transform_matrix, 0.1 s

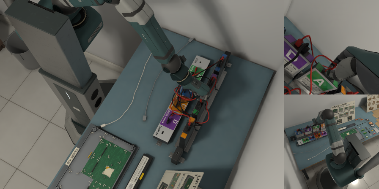R 34 -630 174, -8 -13 -99, 4 -99 13, 0, tips 16 42 123, 16 59 124, 7 45 63. Base. Camera -562 -787 1431, 36 28 -89, 49 -87 -7
matrix: 0.996 0.038 -0.080 0.034 0.027 -0.991 -0.133 -0.630 -0.084 0.130 -0.988 0.174; gripper: 0.000; thumb: 0.016 0.042 0.123; index: 0.016 0.059 0.124; middle: 0.007 0.045 0.063
base: 0.000 0.000 0.000

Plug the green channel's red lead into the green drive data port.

matrix: 0.999 -0.001 -0.049 0.034 -0.007 -0.992 -0.128 -0.628 -0.048 0.128 -0.991 0.171; thumb: 0.019 0.061 0.115; index: 0.020 0.040 0.116
